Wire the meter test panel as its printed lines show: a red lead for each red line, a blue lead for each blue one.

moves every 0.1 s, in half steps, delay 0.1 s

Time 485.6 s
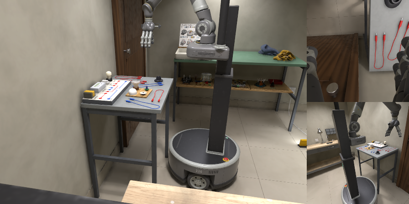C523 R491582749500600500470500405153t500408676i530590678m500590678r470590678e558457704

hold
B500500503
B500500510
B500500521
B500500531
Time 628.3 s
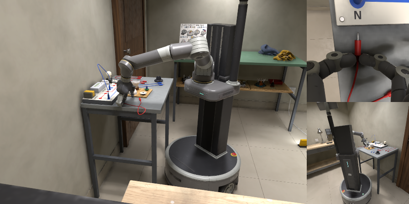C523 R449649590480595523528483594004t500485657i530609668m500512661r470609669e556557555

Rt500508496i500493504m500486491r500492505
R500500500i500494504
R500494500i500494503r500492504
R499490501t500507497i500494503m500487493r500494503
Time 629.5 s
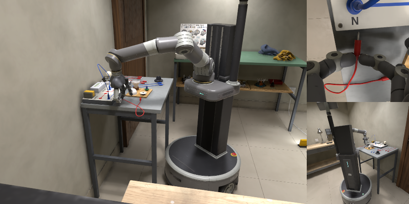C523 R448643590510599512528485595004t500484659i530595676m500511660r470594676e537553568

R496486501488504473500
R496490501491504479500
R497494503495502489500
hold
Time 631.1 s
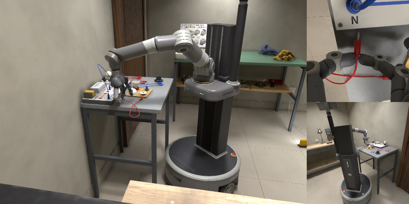C523 R449643590505599510530489595004t500484659i530594676m500511660r470594676e538551568

R506516497511500531500
R507512499509498527500
R506512500507498521500
R503512500
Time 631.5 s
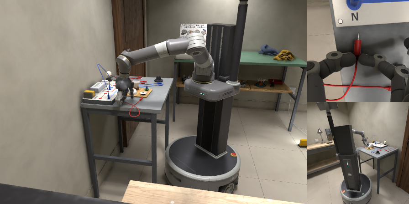C523 R450646590484597516531490594004t500484659i530594676m500511660r470594676e553553559

R500512500501500504500
R500510500t500507495m500490494
R500510500t500508495m500489494
hold
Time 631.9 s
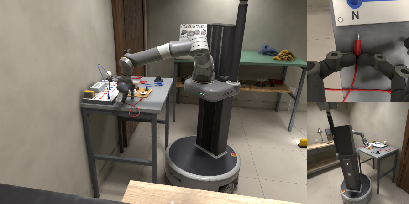C523 R450648589480596518532489594004t500484658i530594676m500511660r470596675e556555556

hold
hold
R500500500500500500500
hold
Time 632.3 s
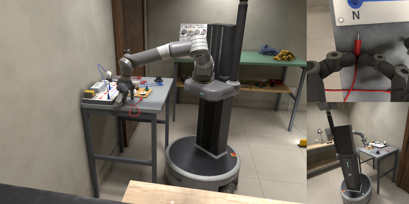C523 R450648589481596519532487594004t500484658i530594676m500511660r470596675e556555556

hold
hold
hold
R500500500500500500500
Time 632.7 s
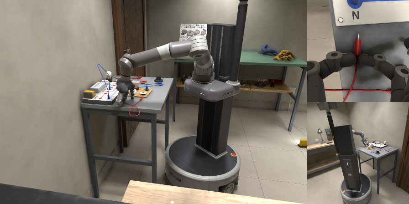C523 R449648589481596520532487594004t500484658i530594676m500511660r470596675e556556556

hold
hold
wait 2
Rt500504497m500494497
Rt500501500m500499500r500499500
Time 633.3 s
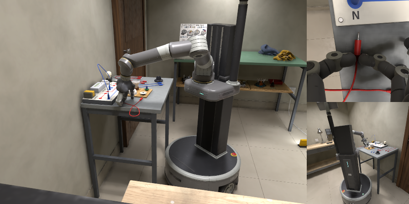C523 R450648589481596520532487594004t500484658i530594676m500511660r470596675e556556556

Rt500499500m500501500r500499500
Rt500497500m500503500r500500501
Rt500495500m500505500r500500501
Rt500493500i500507497m500508500r500506497
